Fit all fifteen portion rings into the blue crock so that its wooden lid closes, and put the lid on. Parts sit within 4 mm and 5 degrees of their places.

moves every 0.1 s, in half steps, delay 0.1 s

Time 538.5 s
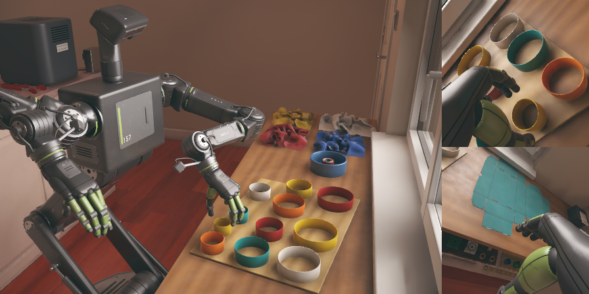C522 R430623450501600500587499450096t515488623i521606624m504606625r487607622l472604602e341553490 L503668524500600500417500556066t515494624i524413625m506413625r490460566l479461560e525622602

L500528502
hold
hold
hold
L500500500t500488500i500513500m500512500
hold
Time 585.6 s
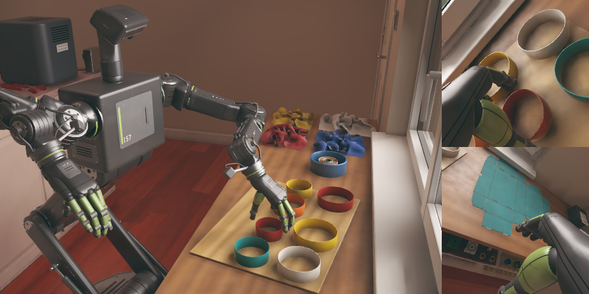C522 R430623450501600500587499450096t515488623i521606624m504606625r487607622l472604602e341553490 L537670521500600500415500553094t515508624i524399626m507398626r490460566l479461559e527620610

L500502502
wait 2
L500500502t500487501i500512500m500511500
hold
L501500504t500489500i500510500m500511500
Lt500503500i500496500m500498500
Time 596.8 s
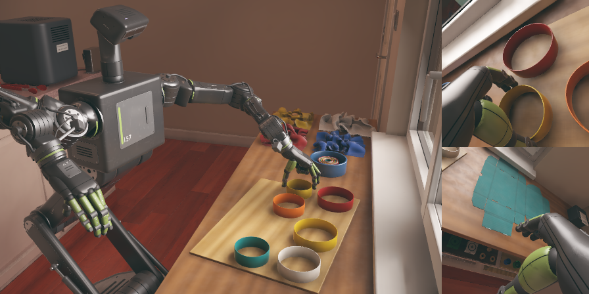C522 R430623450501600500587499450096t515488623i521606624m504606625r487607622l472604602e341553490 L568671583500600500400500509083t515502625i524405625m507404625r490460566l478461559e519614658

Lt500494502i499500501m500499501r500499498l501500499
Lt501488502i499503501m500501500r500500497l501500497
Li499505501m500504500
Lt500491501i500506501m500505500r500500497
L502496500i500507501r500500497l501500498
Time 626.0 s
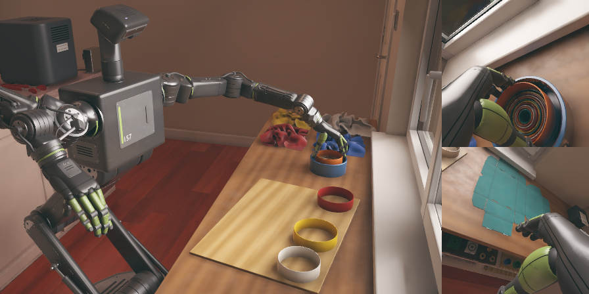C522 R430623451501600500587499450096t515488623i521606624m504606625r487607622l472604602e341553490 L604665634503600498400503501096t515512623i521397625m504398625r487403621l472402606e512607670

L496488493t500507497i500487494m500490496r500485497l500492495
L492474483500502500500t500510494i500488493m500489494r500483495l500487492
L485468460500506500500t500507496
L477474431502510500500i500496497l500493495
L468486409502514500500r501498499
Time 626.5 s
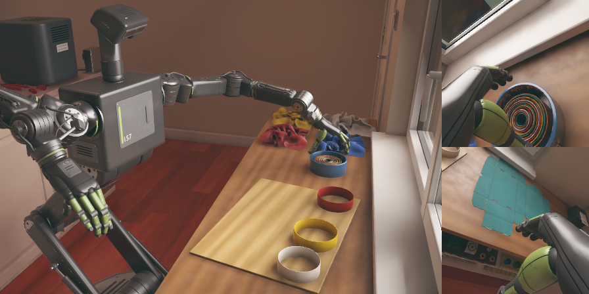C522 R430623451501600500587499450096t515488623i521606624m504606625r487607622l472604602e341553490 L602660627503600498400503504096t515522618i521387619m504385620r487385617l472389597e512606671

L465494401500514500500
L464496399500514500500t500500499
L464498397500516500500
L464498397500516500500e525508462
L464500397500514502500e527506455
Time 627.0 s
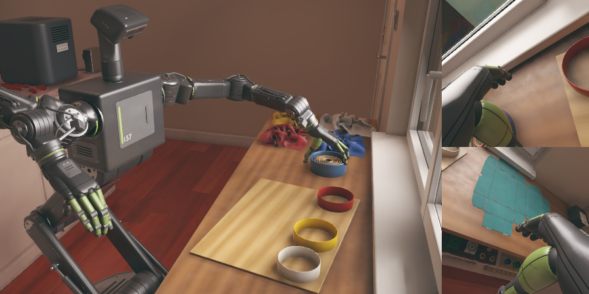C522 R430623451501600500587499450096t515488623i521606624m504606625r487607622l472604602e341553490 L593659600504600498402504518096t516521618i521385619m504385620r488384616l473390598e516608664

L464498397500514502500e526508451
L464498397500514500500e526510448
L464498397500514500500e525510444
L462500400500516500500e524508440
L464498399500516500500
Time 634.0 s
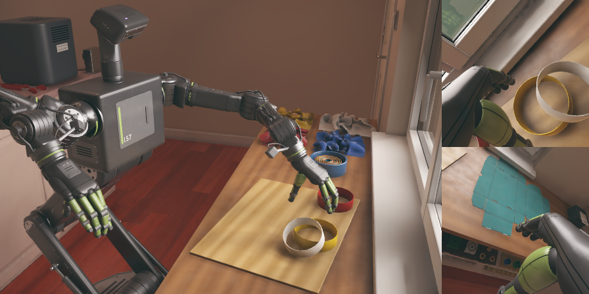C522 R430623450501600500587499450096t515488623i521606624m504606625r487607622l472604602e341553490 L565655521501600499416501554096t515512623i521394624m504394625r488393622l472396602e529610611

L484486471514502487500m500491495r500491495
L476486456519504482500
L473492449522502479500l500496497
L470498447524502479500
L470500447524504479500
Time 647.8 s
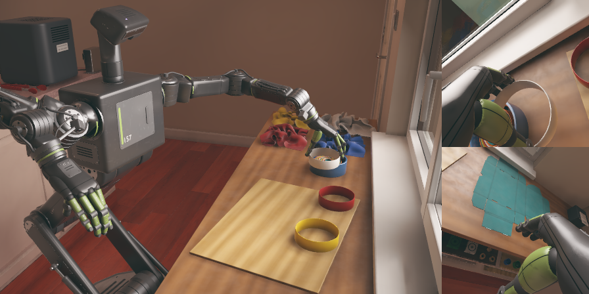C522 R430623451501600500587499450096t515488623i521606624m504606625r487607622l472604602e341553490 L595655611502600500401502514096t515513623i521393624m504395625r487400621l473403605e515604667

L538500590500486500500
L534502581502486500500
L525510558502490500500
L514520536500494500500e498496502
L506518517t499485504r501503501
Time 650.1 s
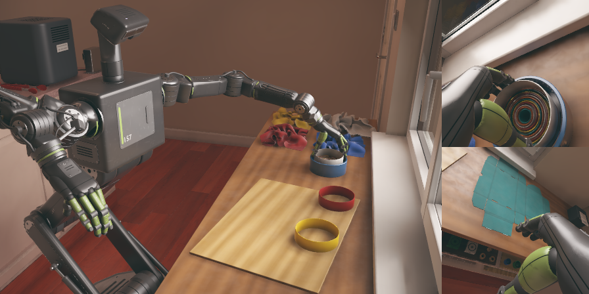C522 R430623451501600500587499450096t515488623i521606624m504606625r487607622l472604602e341553490 L604665634501600496400501501096t515513623i521394624m504395625r487400622l473403605e512606670

L500498498
hold
Lt499489503i500505502m500505501r500502500l500501501
Lt500496501i500502500m500502500r500501500l500500501
L500496498t500501500i500499500m500499500r500499500l500499500
Lt500503499i500497498m500497499r500497500l500497498
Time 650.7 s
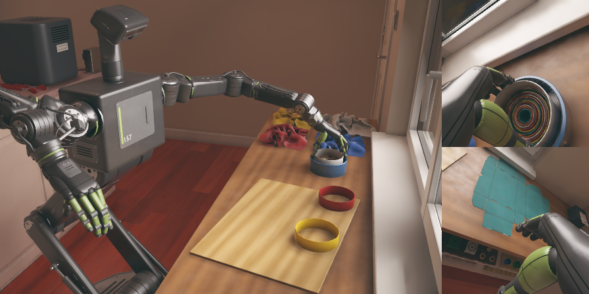C522 R430623451501600500587499450096t515488623i521606624m504606625r487607622l472604602e341553490 L604665634501600496400501501096t515515622i521394624m504395625r487400622l473403606e512606670

L500494498t500504498i500491496m500494498r500494500l500495497
L498484490t500510494i500490493m500488493r500483493l500486491
L497472476500502500500t498509494i500490494l499481486
L496472452500506500500i500494495r500490494l499484488
L492480426502508500500r500496497l499491493
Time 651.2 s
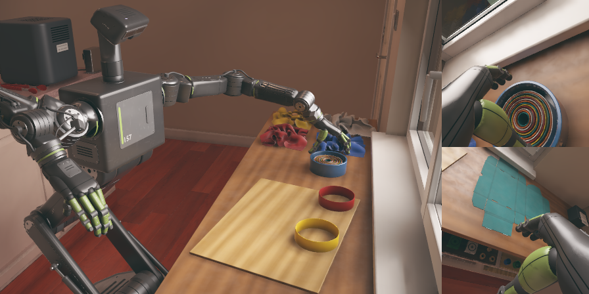C522 R430623451501600500587499450096t515488623i521606624m504606625r487607622l472604602e341553490 L604661630501600496400501502096t514525616i521384618m504383619r487384616l473390598e513605670

L489490410502508500500t498500500i500499499
L487494402502508500500t502499500l499498498
L489496402502508500500
L489498400502508500500
L487498402502508500500e528502449
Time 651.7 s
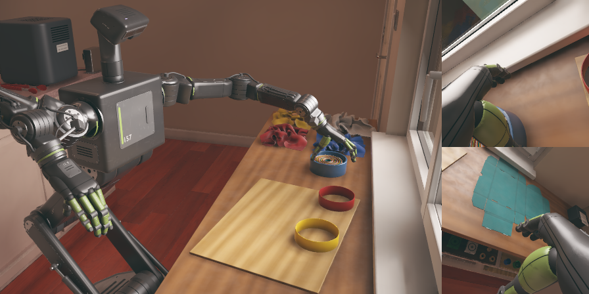C522 R430623451501600500587499450096t515488623i521606624m504606625r487607622l472604602e341553490 L601660605501600498401501510096t515524617i521382617m504382618r487381614l472385594e519607661

L487498402502508500500e529500443
L489498402502508500500e526502439
L487502402500510500500
L489508408500510498500
L490514416502508498500
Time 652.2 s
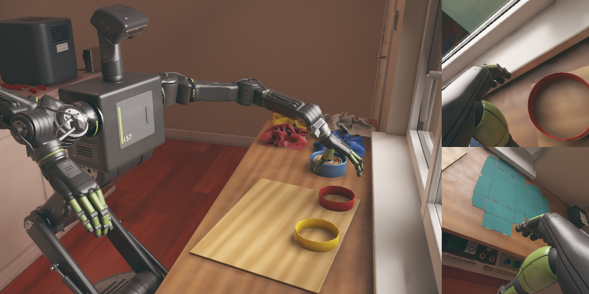C522 R430623450501600500587499450096t515488623i521606624m504606625r487607622l472604602e341553490 L598660577501600499402502519096t515524616i521382617m504382618r487381614l472384593e526608645

L492524442502504500500
L495530468500502500500
L497520488
hold
hold
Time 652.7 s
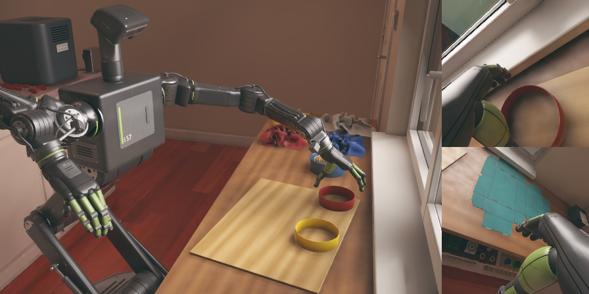C522 R430623450501600500587499450096t515488623i521606624m504606625r487607622l472604602e341553490 L597666566502600500402502521096t515524616i521382617m504382618r487381614l472384593e528611634

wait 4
L500498502
hold
hold
hold
L495500503
L493504504
L495512503
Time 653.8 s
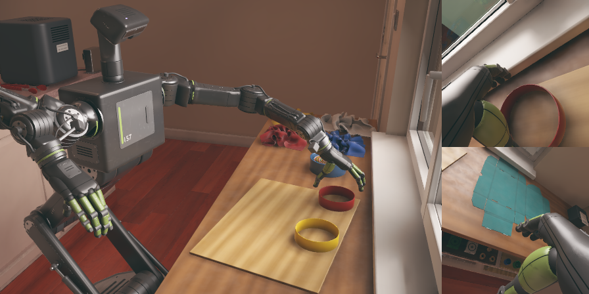C522 R430623450501600500587499450096t515488623i521606624m504606625r487607622l472604602e341553490 L596666566502600499402502522096t515524616i521382617m504382618r487381614l472384593e528611635

L498520502
L500526500
L500526500
L498516500
hold
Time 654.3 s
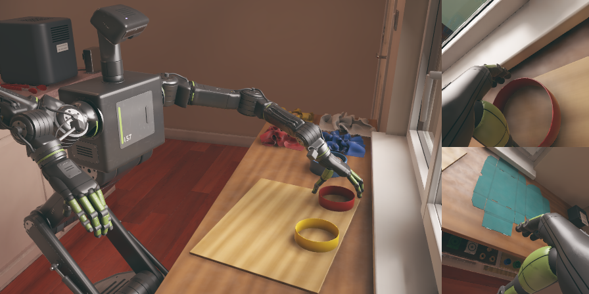C522 R430623450501600500587499450096t515488623i521606624m504606625r487607622l472604602e341553490 L596672566502600500402502522096t515524616i521382617m504382618r487381614l472384593e528614635

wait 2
L500500500t500495503i500504503m500505503r500509506l500509507
hold
Li500505503m500505503r500504503l500504504
Li500506503m500504503r500503502l500502502
Lt500499500i500505503m500504503
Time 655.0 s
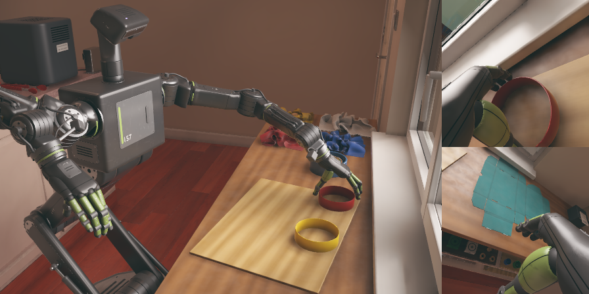C522 R430623450501600500587499450096t515488623i521606624m504606625r487607622l472604602e341553490 L596673566502600499402502522096t515520619i521386620m504386621r487389619l472392600e528614635

Lt500499500m500504502
Lt500497501i500499500m501500500r500504502l500504502
Lt500494502i500501500m500500499
Lt500490503i500504501m500501500
L500496502t500490503i500507502m500503500
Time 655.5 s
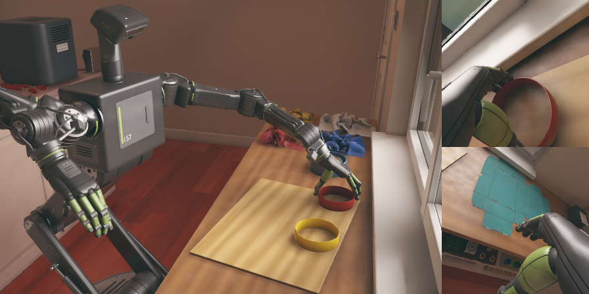C522 R430623450501600500587499450096t515488623i521606624m504606625r487607622l472604602e341553490 L596673566502600499402502522096t515517620i521389621m504389623r487393621l472396602e528614635

L500480502t500493502i500508502m500504501e503482503
L500458502t499493502i500509503m500506501r500502500l500500501e503478505
L500436510e503476512
L501428524500498500500r500501500e501470522
L506442556500494500500e495470542
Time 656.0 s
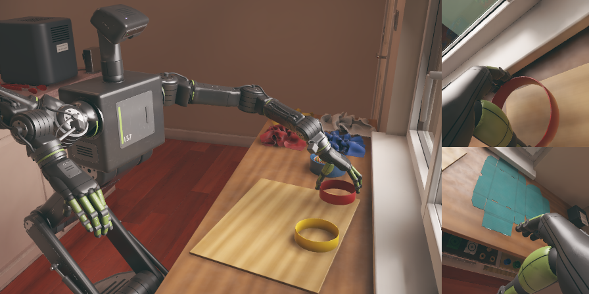C522 R430623450501600500587499450096t515488623i521606624m504606625r487607622l472604602e341553490 L596665567502600499402502522096t515515621i521389621m504390623r487394622l472396602e528610636

L510464584500492500500r500502501e486482558
L511482600500492500500
L511494602500492502500
L511500602500492502500t499494501i499509503r500501500
L513498599500492500500
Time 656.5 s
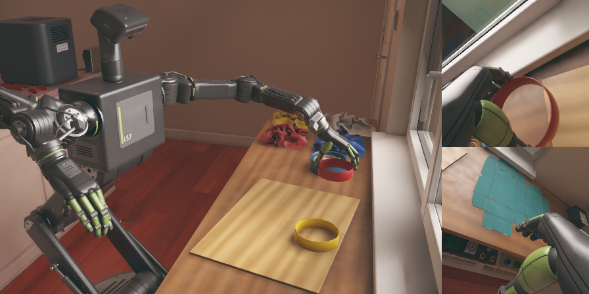C522 R430623451501600500587499450096t515488623i521606624m504606625r487607622l472604602e341553490 L598656589502600500401502515096t515514622i521389621m504390623r487394622l472396603e524606651

L513498599500492500500
L513498599500490500500
L511498600500490500500
L510500596500492500500
L510504586500492500500
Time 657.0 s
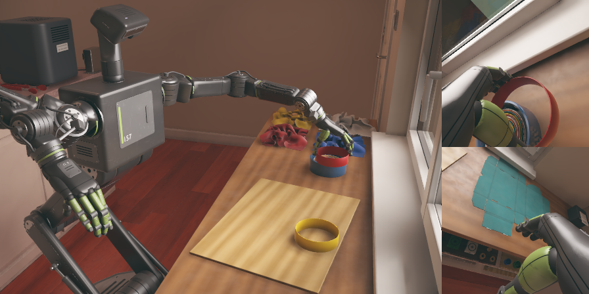C522 R430623451501600500587499450096t515488623i521606624m504606625r487607622l472604602e341553490 L602656617502600500400502506096t516514622i521389621m504390623r487394622l472396603e516605665

L509506572500494500500t498495501i500510503r501502501
L506514548500496500500e489492515
L503518526
L502512510502498500500
Lt498494501m501505501r500501500
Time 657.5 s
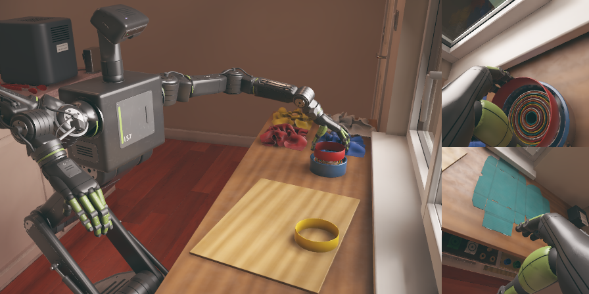C522 R430623451501600500587499450096t515488623i521606624m504606625r487607622l472604602e341553490 L604659634502600499400502502096t515515621i521390621m504390623r488394622l472396603e512604671

hold
hold
hold
hold
L499496496
hold
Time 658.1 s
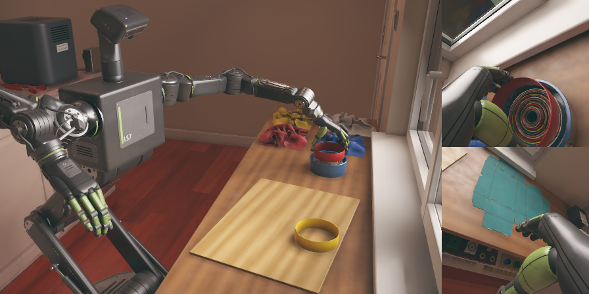C522 R430623451501600500587499450096t515488623i521606624m504606625r487607622l472604602e341553490 L604660634502600500400502501096t515515621i522390621m505390623r488394622l472396603e512604671

hold
Lt500494501i499509503
hold
L500500498
L500512498
L500522498498500502500
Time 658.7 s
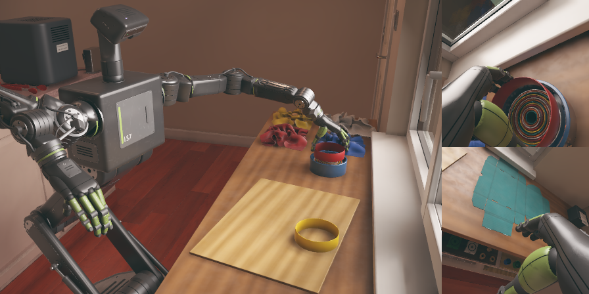C522 R430623451501600500587499450096t515488623i521606624m504606625r487607622l472604602e341553490 L604660634502600500400502501096t515515621i521390622m505390623r488394622l472396603e512604671

L500524498
L500522498
L500516500
L500508500
L500504498
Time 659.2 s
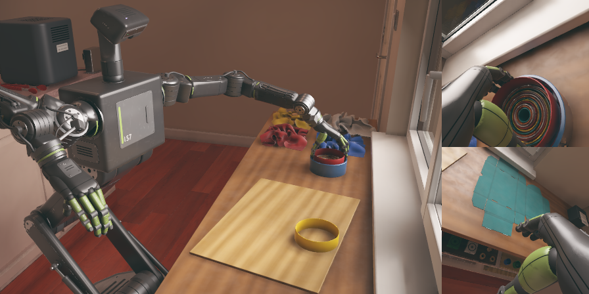C522 R430623451501600500587499450096t515488623i521606624m504606625r487607622l472604602e341553490 L604666634501600500400501501096t515515621i521390622m505390623r488394622l472396603e513605670

L500500498
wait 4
L500500500
hold
hold
Lt499495501i499507502m500504501
L500498500t500498501i500502501m500501501r500501500
Lt500501499i500499499m500499499r500499500l500499499
L500496498t500503498i500497498m500497498r500496498l500497498
L496480491500502500500t500504497i500495496m500495496r500494497l500494496
L493464477t501511494i500490493m500490494r500487492l501490493
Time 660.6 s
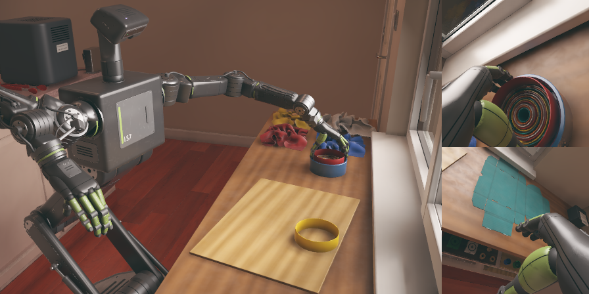C522 R430623451501600500587499450096t515488623i521606624m504606625r487607622l472604602e341553490 L604666633501600500400501501096t516517620i521388620m505388622r488392621l472395601e513606670

L485466448500506500500t499509495i500492495r500489493l500491493
L474478418500510500500r500491494l500493494
L469488400502510500500t499502498l499495496
L470494396500510500500
L470498396500512500500
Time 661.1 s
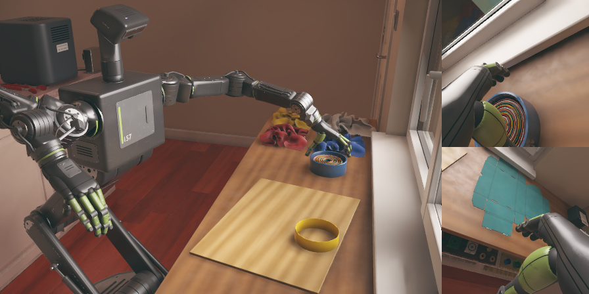C522 R430623451501600500587499450096t515488623i521606624m504606625r487607622l472604602e341553490 L598660614501600500400501508096t515527614i521379614m505379616r487379613l472383593e515605667

L468500396500512500500l500499499e526504460
L467500395500512500500e527500455
L468498396500512500500
L468498396500512500500
L470498396500512500500
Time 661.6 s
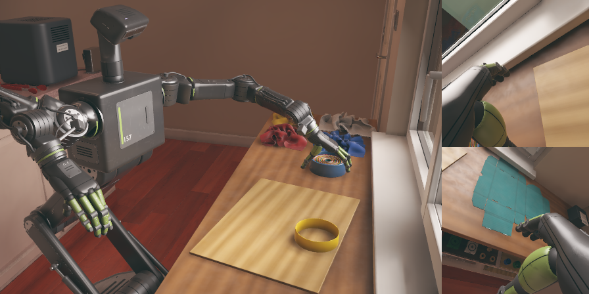C522 R430623451501600500587499450096t515488623i521606624m504606625r487607622l472604602e341553490 L590660585502600500402502520096t515527614i521379614m505379616r487379612l471382591e522607656

L467498394500512500500
L468498396498510500500
L468498396498510500500e519502428
L468500398500512500500e517498425
L468498398500512500500
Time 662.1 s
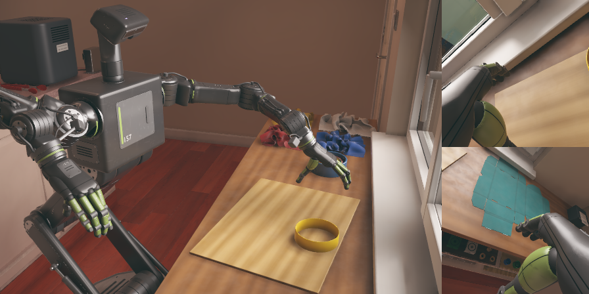C522 R430623450501600500587499450096t515488623i521606624m504606625r487607622l472604602e341553490 L581660556501600499405501530096t515527614i521379614m505379616r487379612l471382591e528609637

L468498396500512500500
L468498396500512498500
L468498398500512498500
L469504400500512500500e493500411
L472510408498510500500e489502419
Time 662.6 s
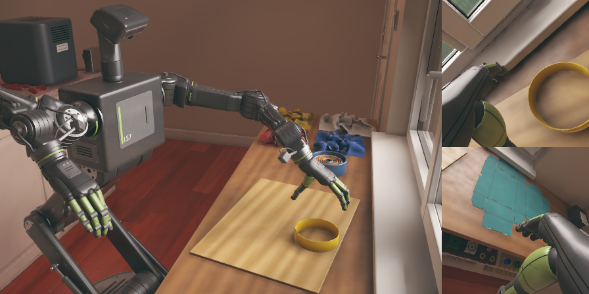C522 R430623450501600500587499450096t515488623i521606624m504606625r487607622l472604602e341553490 L572660527501600500409501541096t515527614i521379614m505379616r487379612l471382591e530611614

L480522433498506498500e487510439
L486530462500504498500
L495518487
L500504498
L498498502498500500500
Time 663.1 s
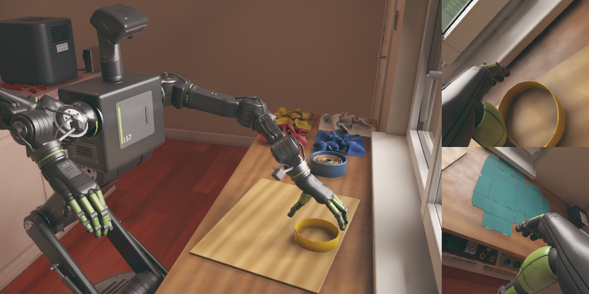C522 R430623450501600500587499450096t515488623i521606624m504606625r487607622l472604602e341553490 L569665514502600500411502545096t515527614i521379614m505379616r487379612l471382591e527612600

hold
L500500502
L505514503
L507528503
L502534502
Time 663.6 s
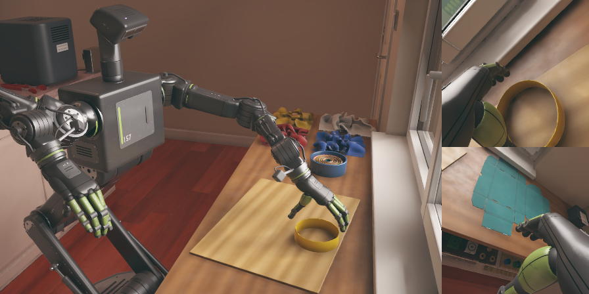C522 R430623450501600500587499450096t515488623i521606624m504606625r487607622l472604602e341553490 L569668514501600499411502545096t515527614i521379614m505379616r487379612l471382591e527613600

L500528502
L500514502
hold
L498498502
hold
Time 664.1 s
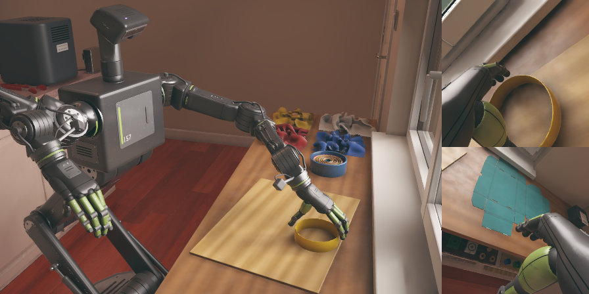C522 R430623450501600500587499450096t515488623i521606624m504606625r487607622l472604602e341553490 L569673513502600499411502545096t515527614i521379614m505379616r487379612l471382591e526616599

hold
hold
L501496504
L501496506
hold
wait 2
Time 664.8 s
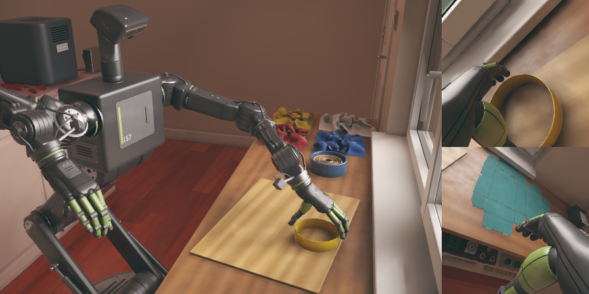C522 R430623450501600500587499450096t515488623i521606624m504606625r487607622l472604602e341553490 L569673514502600499411502545096t515527614i521379614m505379616r487379612l471382591e526616599

L500500500t500495504i500505504m499505504r500505504l501504504
L500500498
Li500506504m500506504r500505504l500505504
Li500506503m500505503r500505503l500505504
Lt500499500
Li500501500m500501500r500503502l500503502
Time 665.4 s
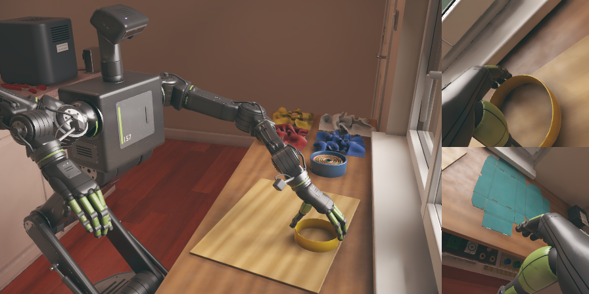C522 R430623450501600500587499450096t515488623i521606624m504606625r487607622l472604602e341553490 L569673513502600499411502545096t515522618i521385619m504385621r488384617l472388596e526617599

Li500501501m500501500r500505503l500504503
Lt501495501i499503501m500502500r500504502
Lt501493502i499505502
L498494502t500493502m500503500
L498476502t499493503i500507503m500505502r500503501l500503502
